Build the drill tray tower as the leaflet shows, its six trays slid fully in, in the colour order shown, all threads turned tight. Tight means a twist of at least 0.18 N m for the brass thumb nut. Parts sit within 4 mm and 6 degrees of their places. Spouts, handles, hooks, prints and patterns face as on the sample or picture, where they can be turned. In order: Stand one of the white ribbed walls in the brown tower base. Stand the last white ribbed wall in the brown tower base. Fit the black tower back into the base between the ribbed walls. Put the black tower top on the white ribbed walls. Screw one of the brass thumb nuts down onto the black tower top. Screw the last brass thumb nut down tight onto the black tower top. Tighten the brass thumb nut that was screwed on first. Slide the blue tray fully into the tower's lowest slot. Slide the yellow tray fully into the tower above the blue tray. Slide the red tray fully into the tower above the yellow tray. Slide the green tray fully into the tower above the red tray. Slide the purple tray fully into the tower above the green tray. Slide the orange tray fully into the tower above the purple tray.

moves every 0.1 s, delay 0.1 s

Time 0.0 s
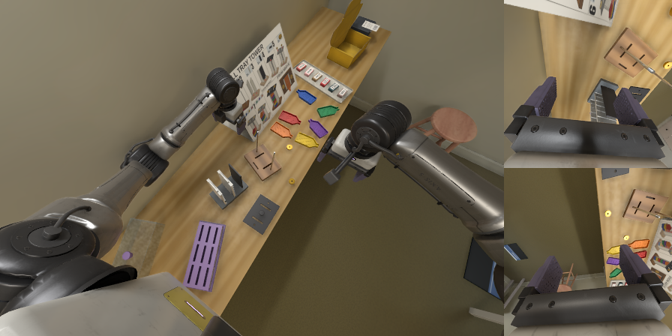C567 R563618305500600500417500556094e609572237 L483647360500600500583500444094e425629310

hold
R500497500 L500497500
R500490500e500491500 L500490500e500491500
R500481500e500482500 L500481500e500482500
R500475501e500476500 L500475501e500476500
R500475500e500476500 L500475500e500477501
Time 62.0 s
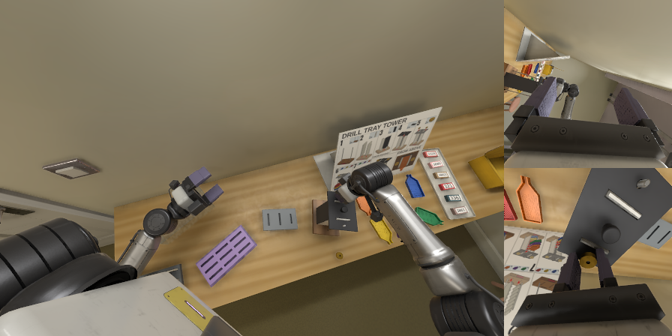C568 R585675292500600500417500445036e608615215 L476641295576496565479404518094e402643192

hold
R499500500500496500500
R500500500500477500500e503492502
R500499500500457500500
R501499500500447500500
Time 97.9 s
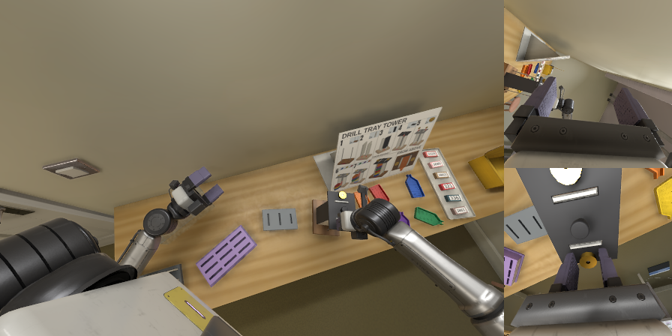C568 R582675266500600500599500512035e621600200 L476641295576496565479404518094e402643192

R500500500500444500500
R500500500500444500500
R500500500500444500500e501489507
R499500500500444500500
R500500501500444500500
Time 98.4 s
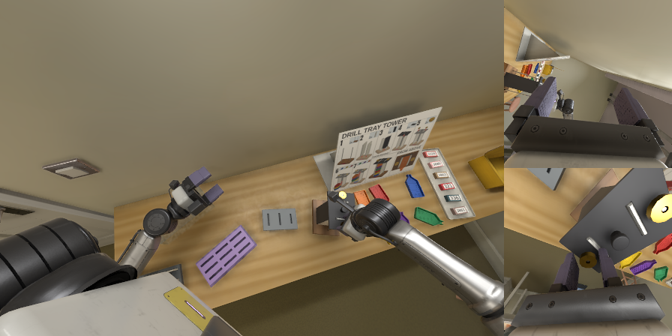C568 R582675266500600500543500590035e622595203 L476641295576496565479404518094e402643192

R500500500499444500500
R500499500500444500500e501487507
R500500500500444500500
R500500500500445500500
R500500500500445500500
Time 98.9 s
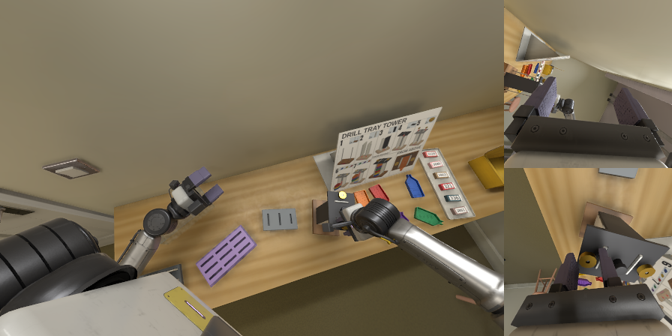C568 R582675266500600500447500585035e622590206 L476641295576496565479404518094e402643192

R500500500500444500500
R500500500500443500500e499487509
R500500500500444500500
R500499500500444500500
R500500500500444500500
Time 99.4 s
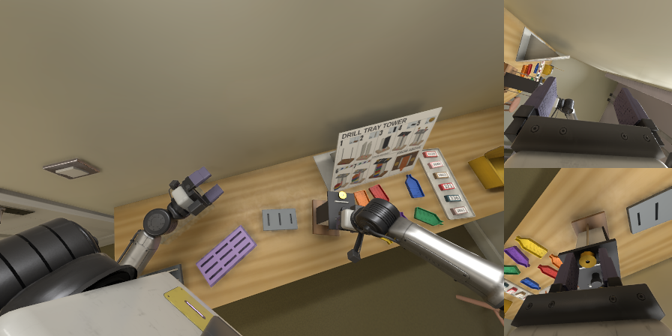C568 R582675266500600500400500501035e622584210 L476642295576496565479404518094e402643192

R500500500500448500500
R500500500500466499500
hold
R500500500500498500500
R500500500500500500497
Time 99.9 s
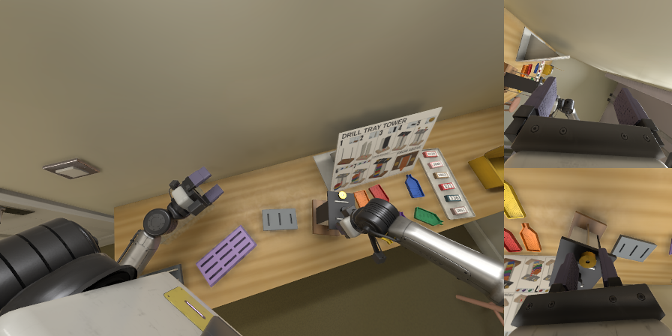C568 R582675266500600500412500453035e621582211 L476642295576496565479404518094e402643192

hold
R500501500
hold
hold
R500500500500500500497
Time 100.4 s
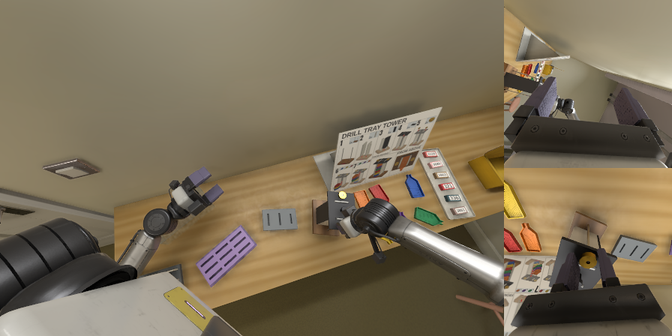C568 R582675266500600500412500453032e621582212 L476642295576496565479404518094e402643192

hold
R500500500500500500497
hold
R500500500500500500497
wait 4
R500500500500523500500
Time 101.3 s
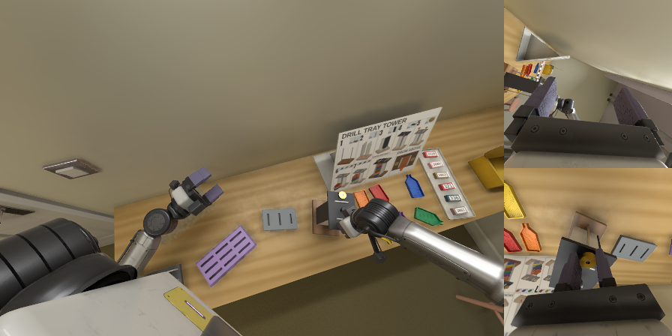C568 R582675266500600500412500453026e621582212 L476642295576496565479404518094e402643192

R500500500500545500500e501506496
R500500500500555500500
R500500500500556500500
R500500500500556500500
R500500500500556501500
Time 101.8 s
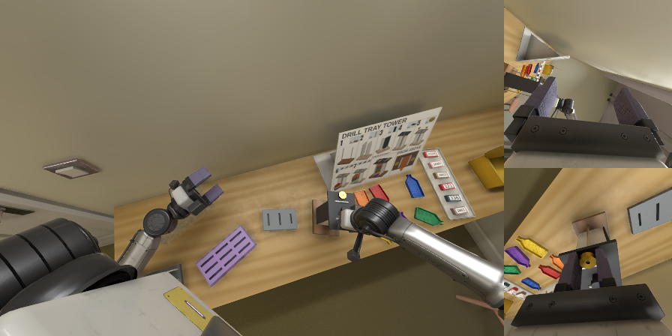C568 R582675266501600500408501540026e622587208 L476641295576496565479404518094e402643192

R500500500500556500500e501507494
R500500500500556500500
R500500500500556500500
R500500500501556500500
R500500500501556500500
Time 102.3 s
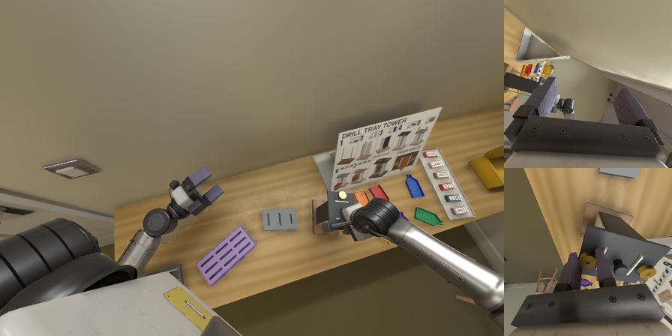C568 R582675266500600500485500599026e622592205 L476641295576496565479404518094e402643192

R500500500500556500500e500508494
R500500500500556500500
R500500500500556500500
R500500500500556500500
R500500500500556500500
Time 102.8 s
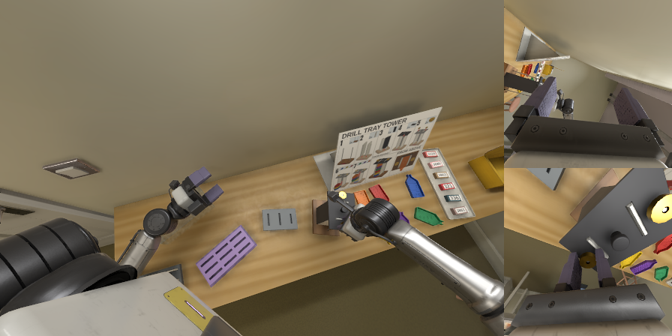C568 R582675266500600500575500566026e622597202 L476641295576496565479404518094e402643192

R500500500500556500500e499509494
R500500500501556500500
R500500500501556500500
R500500500500556500500
R500500500500556500500e498509496
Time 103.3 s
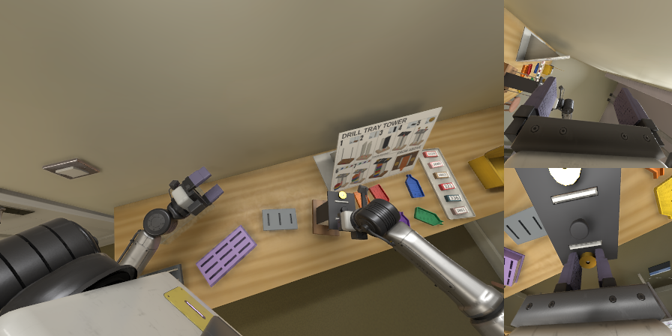C568 R582675266500600500596500472026e621603198 L476641295576496565479404518094e402643192

R500500500500556500500
R500500500500556500500
R500500500500556500500
R500500500500556500500
R500500500500556500500e496510495
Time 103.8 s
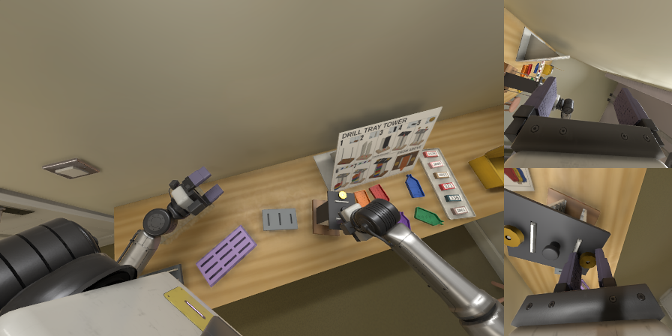C568 R582675266500600500528500404026e619609196 L476641295576496565479404518094e402643193

R500500500500556500500
R500500500500556500500
R500500500500556500500
R500500500500552500509e496509496
R500500500500534500500
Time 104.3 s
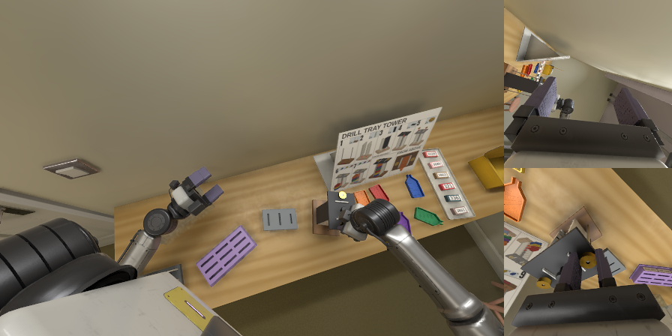C568 R582675266500600500435500424026e616615193 L476642295576496565479404518094e402643192

hold
hold
hold
hold
R500500500500496500500
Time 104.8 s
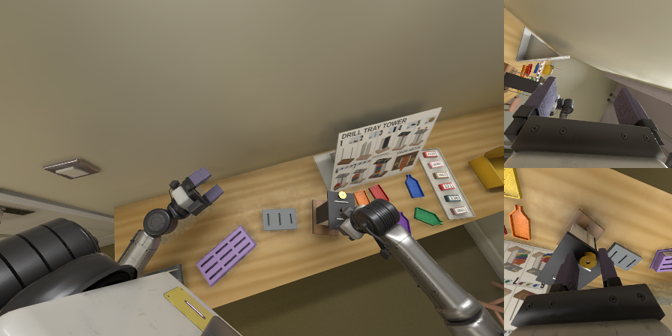C568 R582676266500600500427500432035e616616193 L476642295576496565479404518094e402643192

R500500500500478500500
R500499500500457500500
R500499500500446500500
R500499500500445500500
R500500500500445500500e506486506
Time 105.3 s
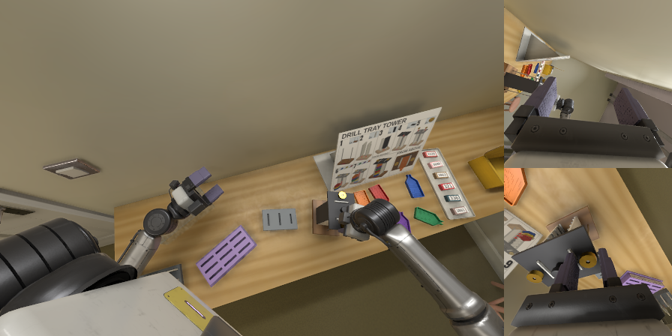C568 R582675266500600500488500401035e618612195 L476642295576496565479404518094e402643192

R500500500500444500500
R500500500500444500500
R500500500500444501500
R500500500500444500500
R501499500500444500500e503488506
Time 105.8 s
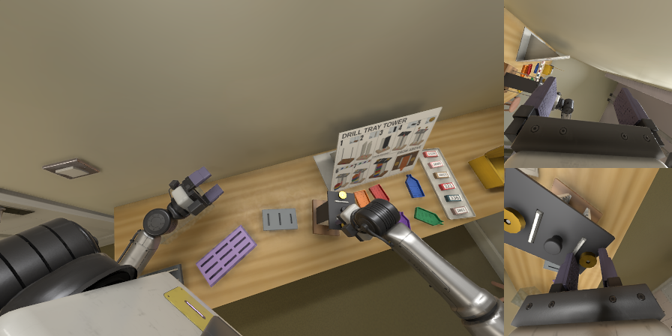C568 R582675266500600500577500437035e620605197 L476641295576496565479404518094e402643193

R500500500500444500500
R500500500500444500500
R499500500500444500500e502488508
R500499500500444500500
R501499501500444500500
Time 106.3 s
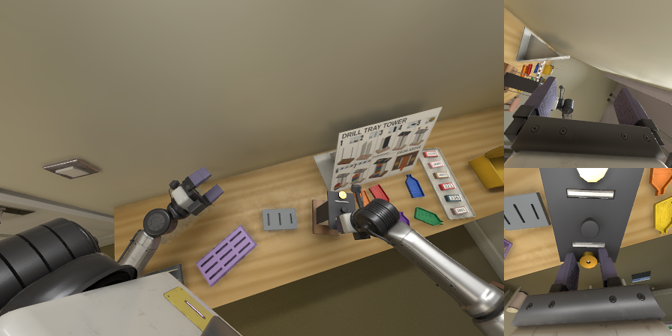C568 R582675266500600500595500532035e621599201 L476641295576496565479404518094e402643192

R500500500500444500500
R499500500500444500500
R500500500500444500500e501488508
R500500500500444500500
R500500500500444500500
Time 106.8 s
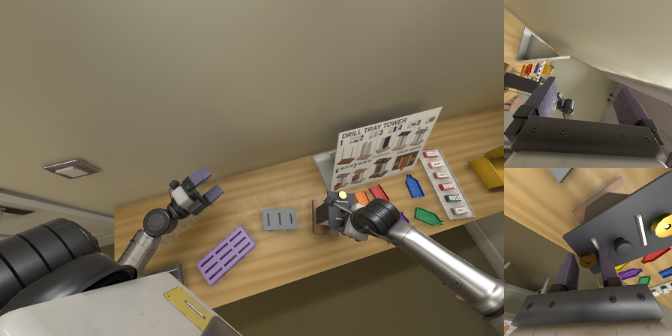C568 R582675266500600500524500597035e622594204 L476641295576496565479404518094e402643193

R500500499499444500500
R500500500500444500500e500488508
R500500501500444500500
R500500500500444500500
R500500500500444500500
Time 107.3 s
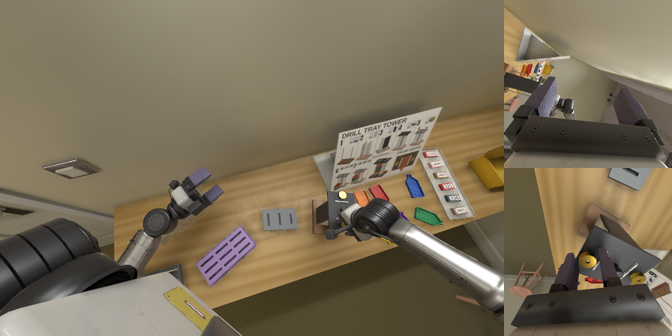C568 R582675266500600500431500573035e622588207 L476641295576496565479404518094e402643192

R500500500500444500500
R500500500500444500500e499488508
R500500500500444500500
R500500500500444500500
R500500500500448500500
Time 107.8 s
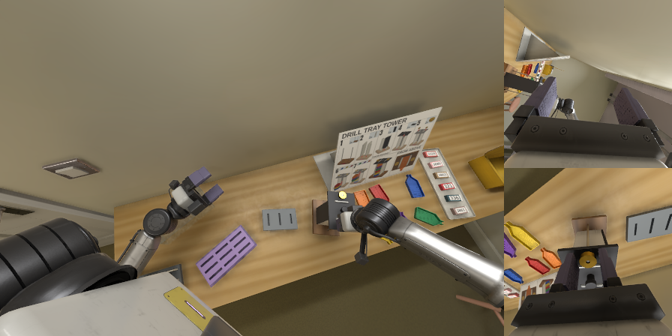C568 R582675266500600500402500481035e622583211 L476641295576496565479404518094e402643193

R500499500500467499500
R500500500500487500500
R500500500
R500500500500500500497
R500500500
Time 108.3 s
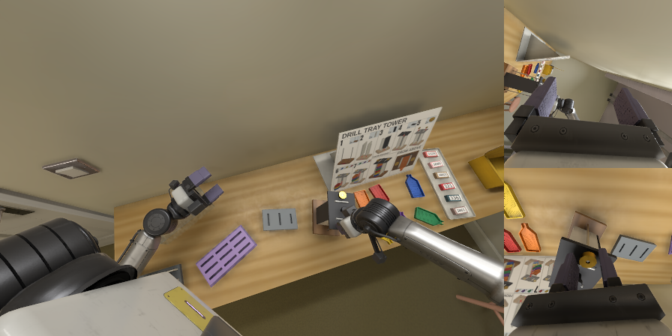C568 R582675266500600500412500453035e621582211 L476641295576496565479404518094e402643193

hold
R500501500
R500501500500500500497
R500500500
R500500500500500500497
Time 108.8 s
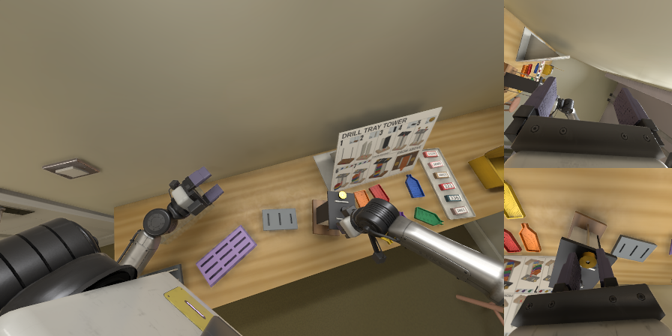C568 R582675266500600500412500453028e621582212 L476641295576496565479404518094e402643193

hold
R500500500500500500497
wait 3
R500500500500523500500
R500500500500545500500e501506496
R500500500500555500500
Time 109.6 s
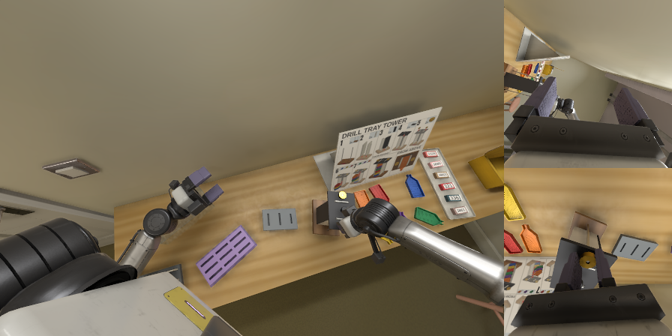C568 R582675266500600500404500472025e622583211 L476641295576496565479404518094e402643193

R500500500500555500500
R500500500500556500500
R500500500500556500500
R500500500500556500500e500509494
R500500500500556500500
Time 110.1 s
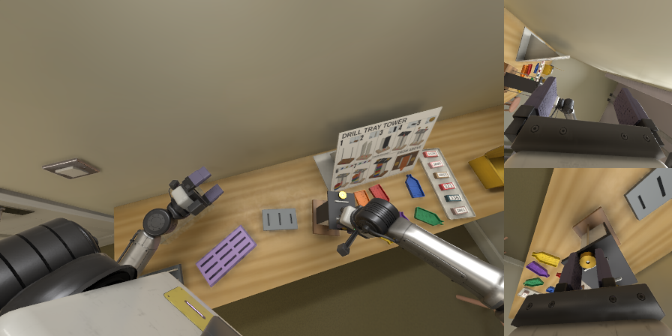C568 R582675266500600500424500565025e622589207 L476641295576496565479404518094e402643193

R500500500500556501500
R500500500500557501500
R500500500500556500500e500509494
R500500500500556500500
R500500500500556500500
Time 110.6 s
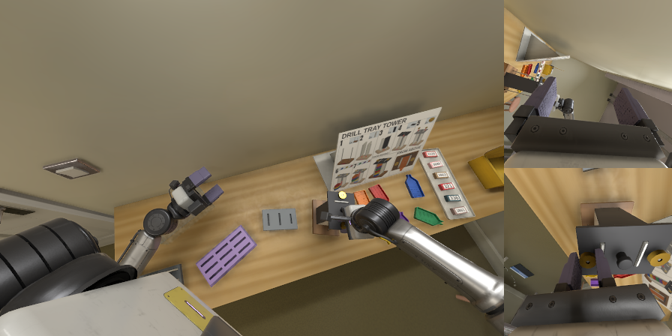C568 R582676266500600500514500599025e622594204 L476642295576496565479404518094e402643192

R500500500500556500500
R500500500500556500500e499509495
R500500500500556500500
R500500500500556500500
R500500501500556500500
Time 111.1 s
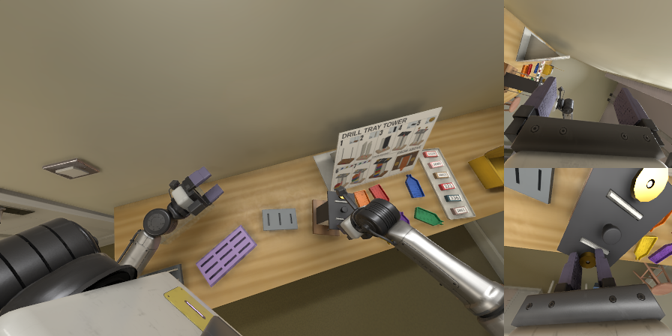C568 R582675266500600500591500541025e621600200 L476641295576496565479404518094e402643193

R500500501500556500500
R500500501500556500500e498509496
R500500500500556500500
R500500500500556500500
R500500500500556500500
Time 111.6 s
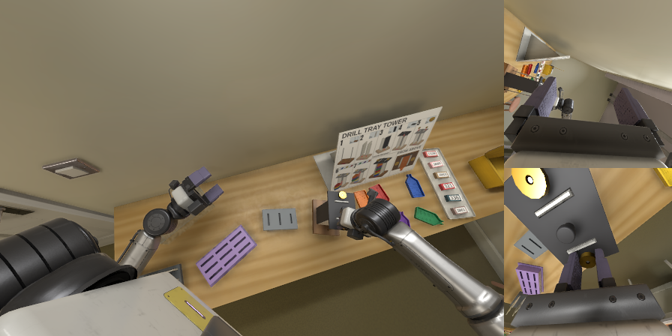C568 R582675266500600500583500445025e620605197 L476641295576496565479404518094e402643193

R500500500500556500500
R500500500500556500500e497509496
R500500500500556500500
R500500500500556500500
R500500500500556500500
